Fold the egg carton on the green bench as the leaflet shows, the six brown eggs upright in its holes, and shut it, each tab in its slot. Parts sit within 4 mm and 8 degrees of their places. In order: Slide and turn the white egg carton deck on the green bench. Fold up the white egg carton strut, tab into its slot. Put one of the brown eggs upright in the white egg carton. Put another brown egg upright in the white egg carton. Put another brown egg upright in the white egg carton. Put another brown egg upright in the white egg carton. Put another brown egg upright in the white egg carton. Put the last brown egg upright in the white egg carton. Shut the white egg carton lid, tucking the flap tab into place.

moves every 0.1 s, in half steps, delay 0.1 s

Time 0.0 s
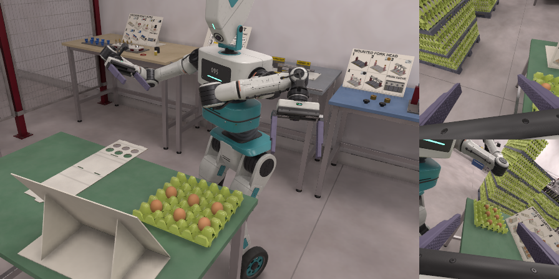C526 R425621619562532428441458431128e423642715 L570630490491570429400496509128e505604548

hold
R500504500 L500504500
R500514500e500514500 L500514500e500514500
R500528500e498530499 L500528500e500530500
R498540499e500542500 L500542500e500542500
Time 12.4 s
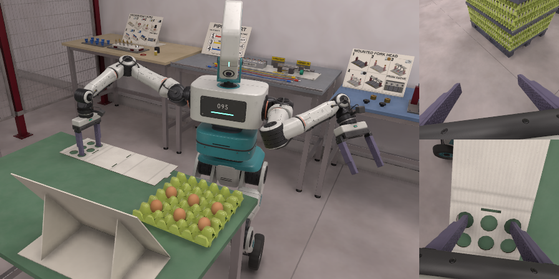C526 R367702616500600500454500411095e402617681 L648662525532570436413496451128e562636537

R503448507
R506424516
R511412533
R517412552
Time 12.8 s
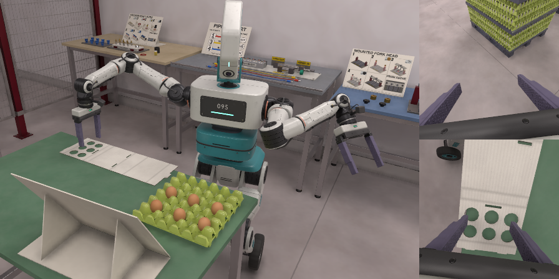C526 R367688619500600499454499411095e404614683 L648662525532570436413496451128e562636537

R518424557
R515440548
R509462531
R505484513
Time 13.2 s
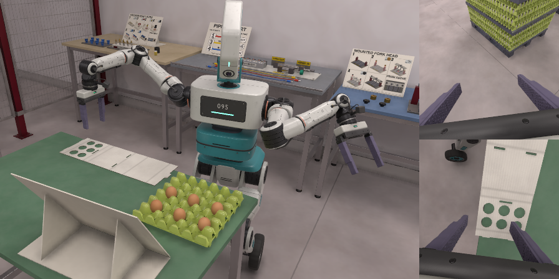C526 R371673630499600499454499411095e413606691 L648662525532570436413496451128e562636537

hold
hold
hold
B499500502
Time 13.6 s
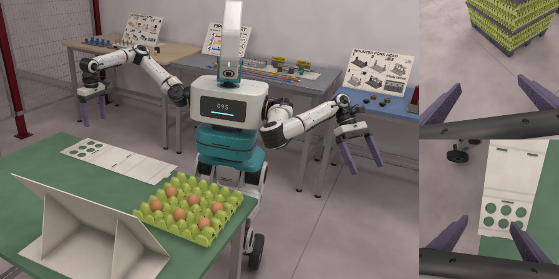C526 R371672630500600500454500411095e415606692 L648662525532570436413496451128e562636537

B496500509
B492500520
R500498500 L502500501 B488500531
B484499540
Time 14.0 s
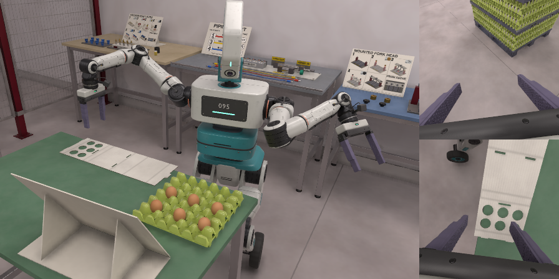C526 R372672626500600500458500409095e414606690 L654662532535570438415496448128e565636539

R501500498 L502500501 B481499548
B478499556
R501500498 L500500503 B476499564
L500500503 B473498570
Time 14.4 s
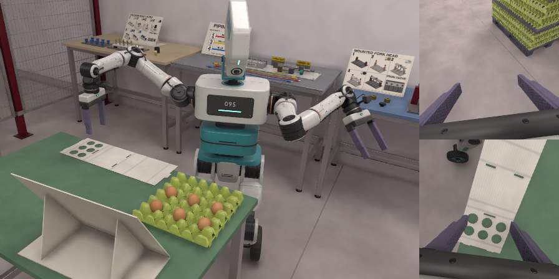C526 R379672610500600500472500404095e410606681 L671662562544570444424496435128e582636553

B471498574
R500500500 B470498576
L502500501 B470498578
B470498578
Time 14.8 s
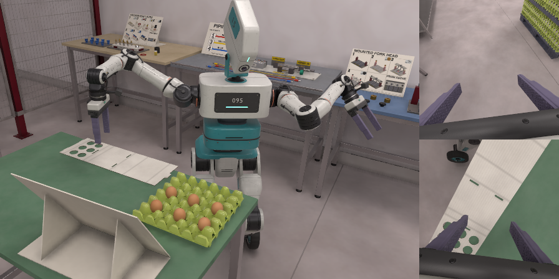C526 R393672589500600500495500400095e406606665 L688662610556570455441496419128e603635580

B470498577
B471498574
B473498571
B475498565
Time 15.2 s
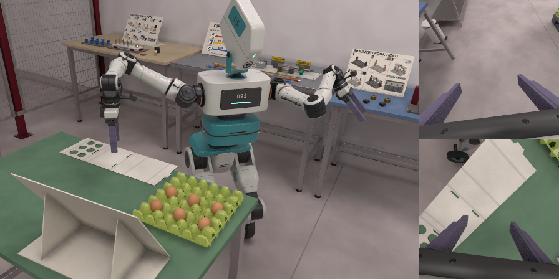C526 R411672572500600500518500402095e406606649 L694662660565570469461496408128e618635612

B477498558
B480499551
L500500497 B484500543
R498500499 B488500533
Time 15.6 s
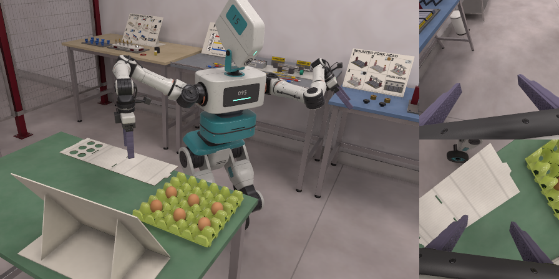C526 R427672562500600500535500406095e409606636 L690662698569570481478496403128e624635639

R497500500 B491500523
B495500512
R499500502 L500500497 B496500502
L501500496 B491500493
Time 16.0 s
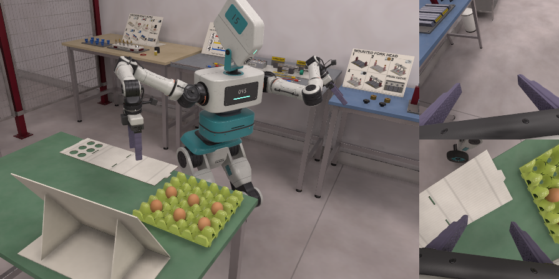C526 R432672559500600500540500409095e411606631 L687662710570570485483496401128e625635650

B481500485
B470500477
B460501470
R496500502 L498500499 B452502464
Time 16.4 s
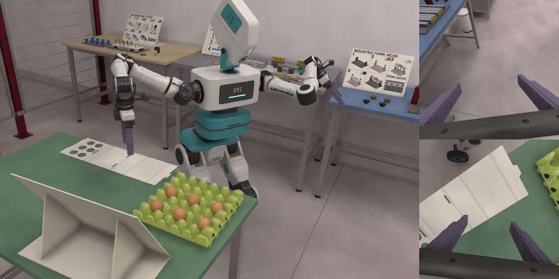C526 R420672572500600500535500406095e405606643 L683662709569570482478496402128e618636651

B445502459
B439502455
R499500502500502500500 B436503452
B434503451
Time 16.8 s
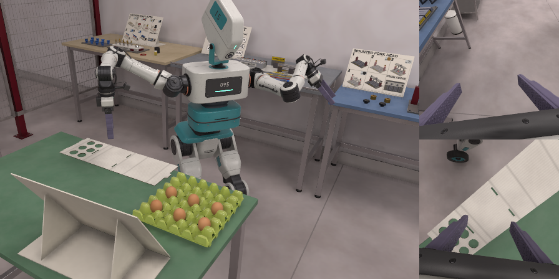C526 R393672609500600500523500403095e388606678 L672662709566570473466496406128e601636660

B435503451
B437503452
L501500498 B440503454
B445502458
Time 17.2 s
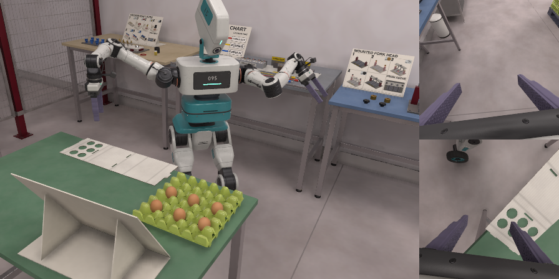C526 R368672654500600500507500400095e374606724 L659662712561570463452496412128e581636674

B452502464
R502500497 B461501470
B470501477
L500500500 B480500484
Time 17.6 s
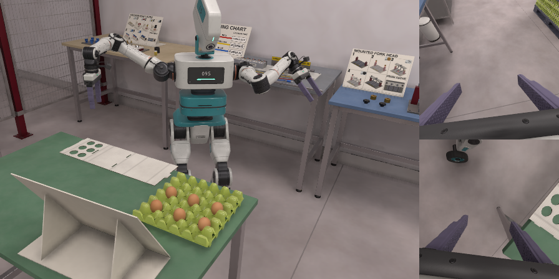C526 R355672688500600499497499400095e368606759 L650662714557570457443496418128e568636686

L502500501 B490500492
B499500494
L501502498 B504500486
R501500498 B507500473
